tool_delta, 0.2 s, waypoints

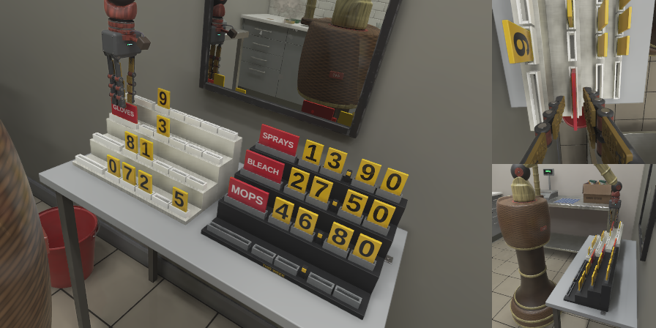R -299 344 918, 0 100 1, -51 1 -86, 30. Base. Camera 1272, 7 49 87, 99 -13 0

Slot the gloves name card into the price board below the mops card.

R500499516500500500488
